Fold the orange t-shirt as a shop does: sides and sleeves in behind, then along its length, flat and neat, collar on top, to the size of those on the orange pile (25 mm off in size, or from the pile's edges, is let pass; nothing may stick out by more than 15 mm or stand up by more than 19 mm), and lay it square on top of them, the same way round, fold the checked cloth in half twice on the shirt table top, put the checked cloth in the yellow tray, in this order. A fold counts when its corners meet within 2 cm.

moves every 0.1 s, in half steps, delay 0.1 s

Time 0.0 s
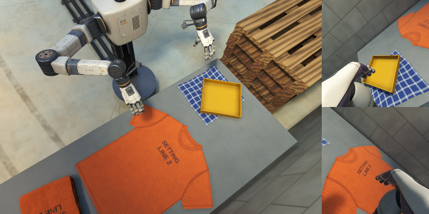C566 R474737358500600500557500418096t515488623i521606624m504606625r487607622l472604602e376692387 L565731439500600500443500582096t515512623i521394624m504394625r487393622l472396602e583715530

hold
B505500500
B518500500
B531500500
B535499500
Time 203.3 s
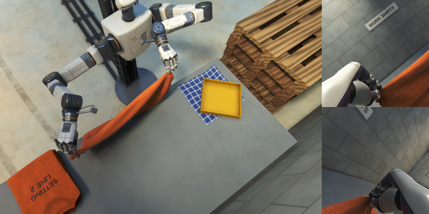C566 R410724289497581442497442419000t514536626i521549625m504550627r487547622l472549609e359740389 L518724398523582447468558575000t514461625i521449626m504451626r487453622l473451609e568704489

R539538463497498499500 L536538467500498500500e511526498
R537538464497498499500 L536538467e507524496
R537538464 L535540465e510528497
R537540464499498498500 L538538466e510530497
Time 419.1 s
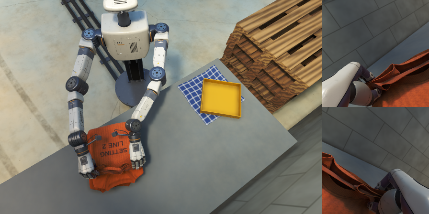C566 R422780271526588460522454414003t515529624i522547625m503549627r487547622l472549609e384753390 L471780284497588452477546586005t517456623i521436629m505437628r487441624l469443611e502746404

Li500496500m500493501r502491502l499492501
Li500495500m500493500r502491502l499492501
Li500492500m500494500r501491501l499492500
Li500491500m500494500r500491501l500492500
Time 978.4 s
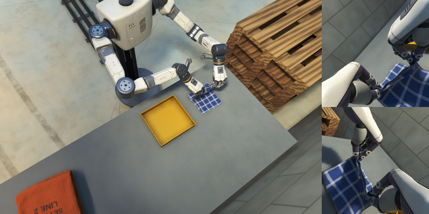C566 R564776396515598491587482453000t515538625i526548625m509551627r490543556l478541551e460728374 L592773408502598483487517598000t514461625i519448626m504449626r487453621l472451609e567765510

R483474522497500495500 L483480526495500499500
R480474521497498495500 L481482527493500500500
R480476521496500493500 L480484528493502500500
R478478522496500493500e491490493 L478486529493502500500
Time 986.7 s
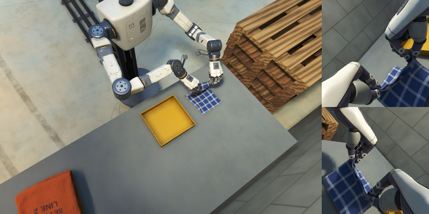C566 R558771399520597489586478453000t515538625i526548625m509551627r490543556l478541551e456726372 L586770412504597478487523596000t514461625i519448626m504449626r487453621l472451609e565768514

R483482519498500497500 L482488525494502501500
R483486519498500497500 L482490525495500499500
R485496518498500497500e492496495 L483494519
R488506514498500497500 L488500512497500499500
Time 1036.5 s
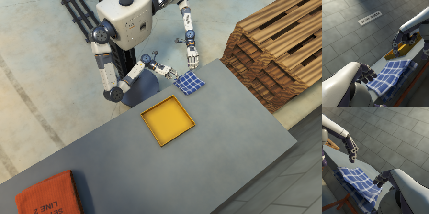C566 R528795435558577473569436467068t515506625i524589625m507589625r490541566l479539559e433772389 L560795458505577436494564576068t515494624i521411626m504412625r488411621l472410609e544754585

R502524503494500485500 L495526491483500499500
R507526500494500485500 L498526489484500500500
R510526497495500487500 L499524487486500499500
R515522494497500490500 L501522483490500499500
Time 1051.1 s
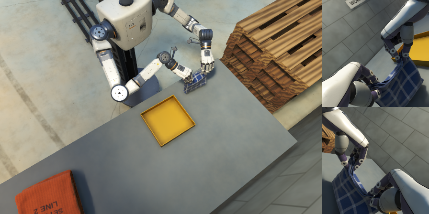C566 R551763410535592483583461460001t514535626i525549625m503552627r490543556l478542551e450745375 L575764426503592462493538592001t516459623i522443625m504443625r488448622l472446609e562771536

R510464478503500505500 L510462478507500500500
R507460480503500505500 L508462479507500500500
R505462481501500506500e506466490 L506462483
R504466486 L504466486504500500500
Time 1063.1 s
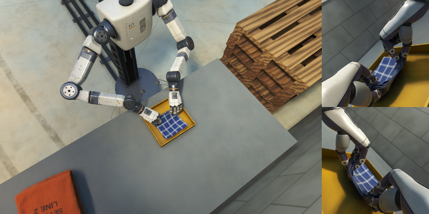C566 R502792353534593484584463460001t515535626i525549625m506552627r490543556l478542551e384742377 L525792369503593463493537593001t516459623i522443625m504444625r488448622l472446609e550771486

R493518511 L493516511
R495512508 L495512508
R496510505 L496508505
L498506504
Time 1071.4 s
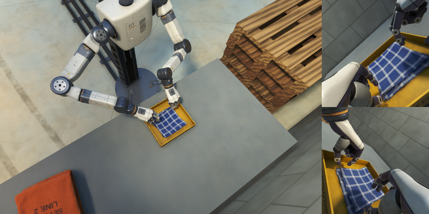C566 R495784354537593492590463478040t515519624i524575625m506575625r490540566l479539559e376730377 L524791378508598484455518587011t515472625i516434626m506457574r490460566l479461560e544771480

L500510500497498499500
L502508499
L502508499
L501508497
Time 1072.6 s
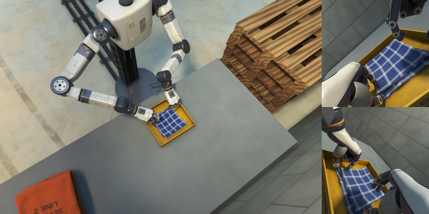C566 R495784354537593492590463478040t515519624i524575625m506575625r490540566l479539559e376730377 L525797377510598482453521586011t515472625i516434626m506457574r490460566l479461560e543773481

L502500496
L502500496
L502498496
L502498496
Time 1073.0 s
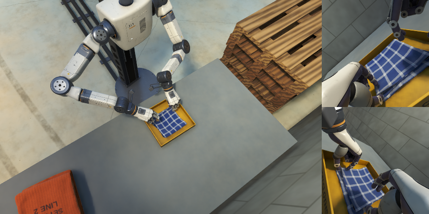C566 R495784354537593492590463478040t515519624i524575625m506575625r490540566l479539559e376730377 L525797376510598482453521586011t515472625i516434626m506457574r490460566l479461560e543773481

L502498496
hold
L501498497
L501500497
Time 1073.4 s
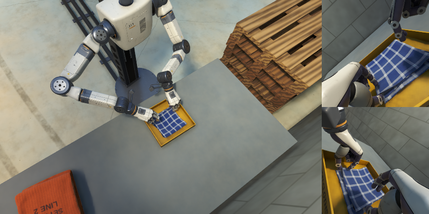C566 R495784354537593492590463478040t515519624i524575625m506575625r490540566l479539559e376730377 L526796376510598482453521586011t515472625i516434626m506457574r490460566l479461560e543772481

L502500496
hold
hold
hold
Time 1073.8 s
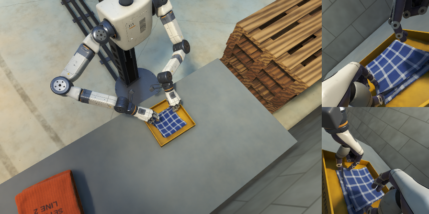C566 R495784354537593492590463478040t515519624i524575625m506575625r490540566l479539559e376730377 L526796375510598482453521586011t515472625i516434626m506457574r490460566l479461560e543772480

L496502505t500497499i500504499l500500499
L496504509t501490498i501510498m500500499r500500498l500500498
L496504509t500496499i500504499m499500500r500500499l500500499
Lt500491498i501508498m500500498r500500498l501500499
Lt499501501i499499501m500500501r500500501l501500501
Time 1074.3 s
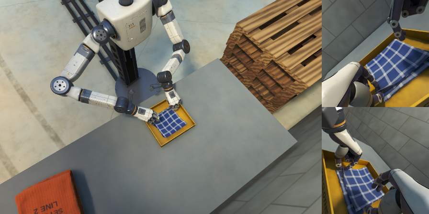C566 R495784354537593492590463478040t515519624i524575625m506575625r490540566l479539559e376730377 L525797376510598482453521586001t516465623i516441624m506457574r490460565l478461559e543773481

Lt500498499i500503499m501500500
Lt499503501i499497501m500500501l500500501
Lt501496499i501504499r500500499l500500499
Lt500504501i499496501r499500500l500500501
Lt501496499i501503499m500500499r500500499l500500499
Lt499503501i499497501m500500501r500500501l500500501
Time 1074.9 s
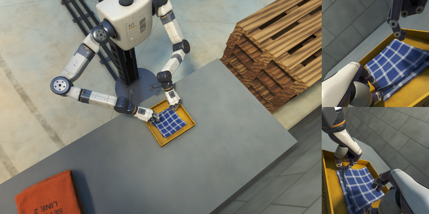C566 R495784354537593492590463478040t515519624i524575625m506575625r490540566l479539559e376730377 L525797377510598482453521586000t515464623i516442624m506457574r490460565l479461559e543773481

Lt500501501
Lm500500501
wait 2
L499500503t500495500i501504500
L497502506
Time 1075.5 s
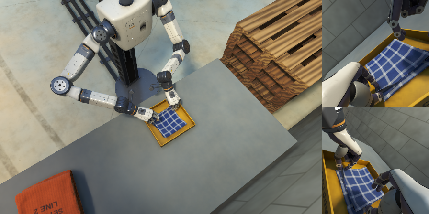C566 R495784354537593492590463478040t515519624i524575625m506575625r490540566l479539559e376730377 L525797377510598482453521586002t515466624i516441625m506457575r490460566l479461560e543773481

Lt500495500i501504500
Lt500495500i500504500
L500500500t500496500i500504500
Lt500495500i500505500
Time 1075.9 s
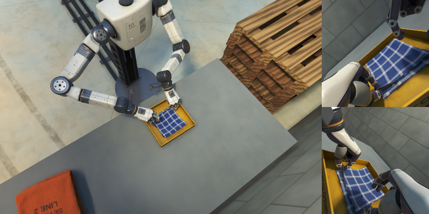C566 R495784354537593492590463478040t515519624i524575625m506575625r490540566l479539559e376730377 L525797377510598482453521586000t515461625i517445626m506457575r490460566l479461560e543773482

Lt500493500i501506499
Li501507498
Li501505499
Lt501486495i502514495m500500498r500500499l500500499
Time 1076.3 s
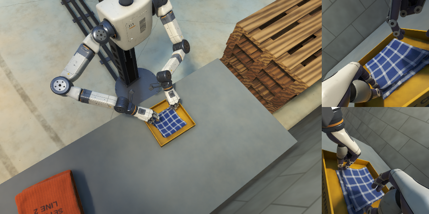C566 R495784354537593492590463478040t515519624i524575625m506575625r490540566l479539559e376730377 L525797377510598482453521586000t515460626i516445626m506457575r490460566l479461560e543773482

Lt502479492i504521492m500500497r500500497l501500497
Lt503474490i505526489
L500496500499500498500m500500497r500500497
L501494497m500500497r500500497l501500497e505494497
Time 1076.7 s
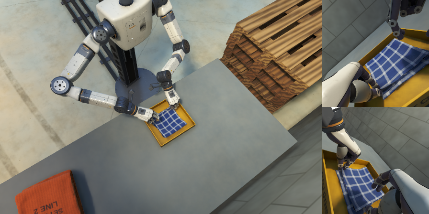C566 R495784354537593492590463478040t515519624i524575625m506575625r490540566l479539559e376730377 L525797377510598482453521586000t515460626i516448626m506456572r490460564l479461558e543773482

L500490496497500499500m500500497r500500497e505494497
L500490496497500499500m500500497r500500497e502496496
L501490497496500498500m500500497r500500497l500500498e501498497
L500490496496500498500m500500497l500500498e501498497
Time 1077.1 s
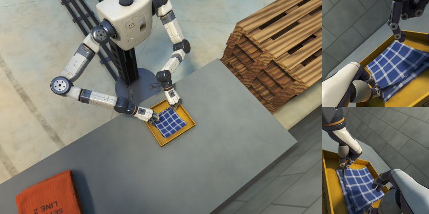C566 R495784354537593492590463478040t515519624i524575625m506575625r490540566l479539559e376730377 L525795377511597480453522586000t515459626i517448626m506456568r490460561l480461555e543772481

L500490496496500498500m500500497r500499497
L500490496496500498500m500500497l500499498
L500488496495500499500
L499488494494500497500m500499498r499499499
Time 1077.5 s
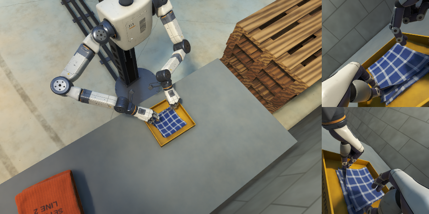C566 R495784354537593492590463478040t515519624i524575625m506575625r490540566l479539559e376730377 L525793376513597478454525585000t515459626i517448626m506456565r491460558l479461553e544772481

L499490494494500497500r499499499l500499499
L499492494492502495500
L500492493492502495500r500498499
L501492495492502495500l500499500
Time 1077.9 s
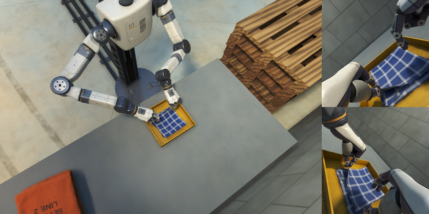C566 R495784354537593492590463478040t515519624i524575625m506575625r490540566l479539559e376730377 L525791374515595473455530584000t515459626i517448626m506455563r490459556l478459551e544772481

L501490495491500496500
L500492493491502496500
L498492492490502494500
L499494494490502494500
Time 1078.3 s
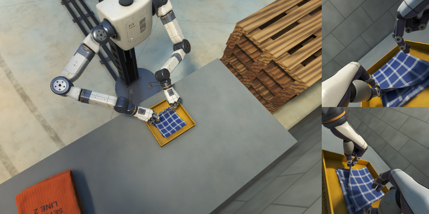C566 R495784354537593492590463478040t515519624i524575625m506575625r490540566l479539559e376730377 L525789373517593468457537582000t515460626i517448626m506455563r490457556l478458551e544772481

L499494494488502495500
L500494493488502495500
L499492491487502494500
L500492493486500492500
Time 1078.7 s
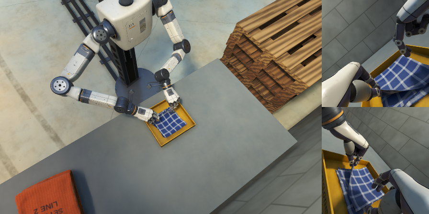C566 R495784354537593492590463478040t515519624i524575625m506575625r490540566l479539559e376730377 L525787371520589460460545580000t515460626i517449626m506455563r490457556l478458551e544773483

L500494493486502492500
L500494493484502493500
L500496493484502493500e502502508
L499496491484502493500
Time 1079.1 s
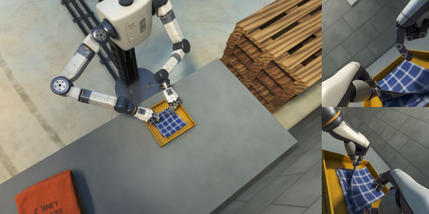C566 R495784354537593492590463478040t515519624i524575625m506575625r490540566l479539559e376730377 L525786369524584451463554575000t515460626i517449626m506455563r490457556l478458551e543775484

L499496491483502491500
L499496491482502492500
L500496493482502492500
L500496493482502492500t506472490i504521490
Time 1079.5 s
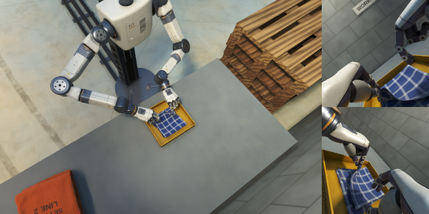C566 R495784354537593492590463478040t515519624i524575625m506575625r490540566l479539559e376730377 L525785367528576442467565569000t511459626i517451625m506455563r490457556l478458551e543776486

L500498493483500491500i504519490
L500498493484500493500
L499498494487502494500i503514492
Li502511494
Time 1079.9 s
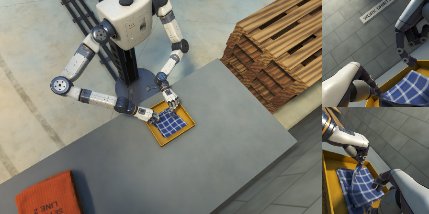C566 R495784354537593492590463478040t515519624i524575625m506575625r490540566l479539559e376730377 L526783365532567433472574561000t507453624i519461621m506454562r490457556l478458551e541778487

L499500498496500498500
hold
hold
hold
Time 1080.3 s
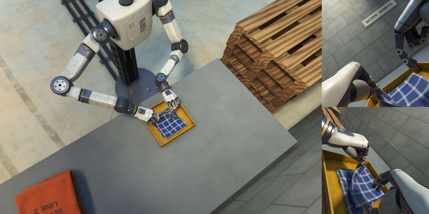C566 R495784354537593492590463478040t515519624i524575625m506575625r490540566l479539559e376730377 L525783365533564430474577558000t507451623i519462621m506453562r490457556l478458551e541778487

L501500502501500502500
L501500502504500502500
L502502503506500503500
L500502504510498506500
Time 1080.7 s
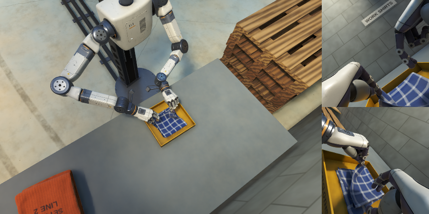C566 R495784354537593492590463478040t515519624i524575625m506575625r490540566l479539559e376730377 L525783365532565431473576559000t507451623i519462621m506453562r490457556l478458551e541778487

L501502506514496508500
L500502507517496509500e507490489
L500504507518498508500
L501504509518498508500
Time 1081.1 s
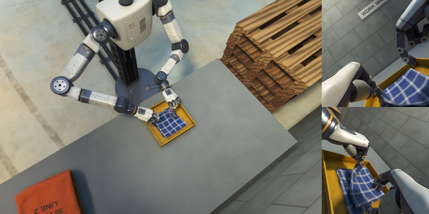C566 R495784354537593492590463478040t515519624i524575625m506575625r490540566l479539559e376730377 L525784366530573439468568566000t507451623i519462621m506453562r490457556l478458551e541777486

L501504509519496509500
L500504507517496509500
L500504507517496509500
L500504507517496509500
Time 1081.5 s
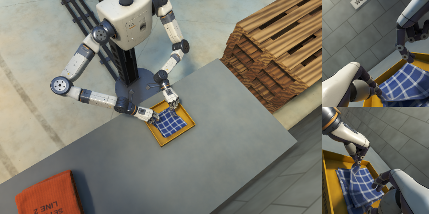C566 R495784354537593492590463478040t515519624i524575625m506575625r490540566l479539559e376730377 L525786368526582449462557573000t507451623i519462621m506453562r490457556l478458551e542775484

L500504507515496510500
L500506507514496508500
L501506509514496508500
L500506507513496506500
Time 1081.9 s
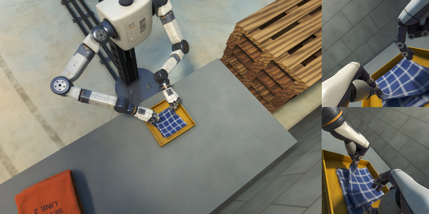C566 R495784354537593492590463478040t515519624i524575625m506575625r490540566l479539559e376730377 L525787370522588459457547577000t507451623i519462621m506453562r490457556l478458551e542775482

L500506507513496506500
L500508507513496506500
L501508506511496507500
L500508507511496507500
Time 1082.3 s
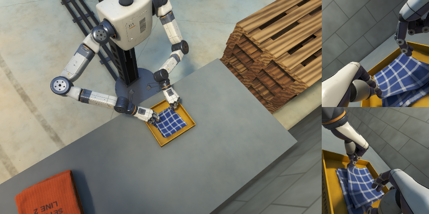C566 R495784354537593492590463478040t515519624i524575625m506575625r490540566l479539559e376730377 L525788372519593467453538580000t507451623i519462621m506453562r490457556l478458551e541774481

L500506507510496506500e502494492
L500506507510496506500
L501508506510496506500
L500508507510496506500
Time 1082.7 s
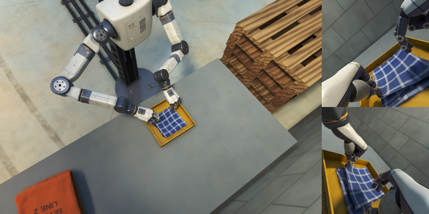C566 R495784354537593492590463478040t515519624i524575625m506575625r490540566l479539559e376730377 L525790374515595475449530581000t507451623i519462621m506453562r490457556l478458551e541773479

L500508507510496506500
L499506505510496506500
L500506504508496505500
hold
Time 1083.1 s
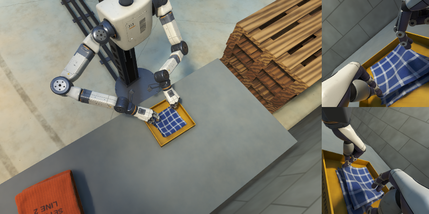C566 R495784354537593492590463478040t515519624i524575625m506575625r490540566l479539559e376730377 L525792376512598482446522581000t507451623i519462621m506453562r490457556l478458551e540773478

L501502502503498501500
hold
hold
hold
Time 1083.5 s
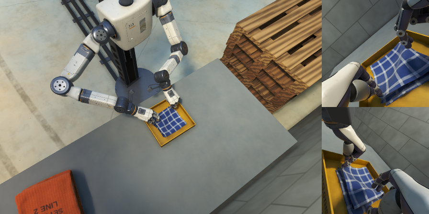C566 R495784354537593492590463478040t515519624i524575625m506575625r490540566l479539559e376730377 L525792376512598483444520581000t507451623i519462621m506453562r490457556l478458551e539773477

hold
L500500500499502503500
L499502503499502505500
L499504503499504510500
L499504503498504513500
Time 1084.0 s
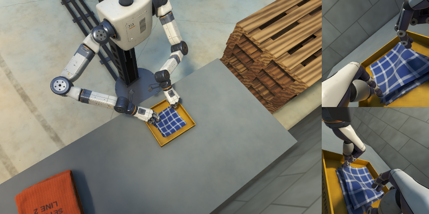C566 R495784354537593492590463478040t515519624i524575625m506575625r490540566l479539559e376730377 L524792376509598483445519581000t507451623i519462621m506453562r490457556l478458551e539773478

L499504503499506514500
L498504504499506514500
L498506504499506517500
L497506502499506517500
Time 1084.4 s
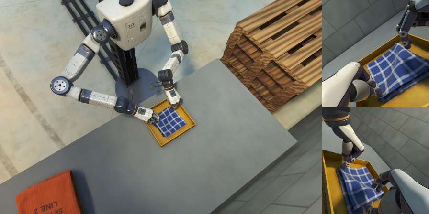C566 R495784354537593492590463478040t515519624i524575625m506575625r490540566l479539559e376730377 L524793377499598482446515583000t507451623i519462621m506453562r490457556l478458551e540774480

L499506503499506517500
L497504502497506515500
L499504503499504514500
L499504503500504512500
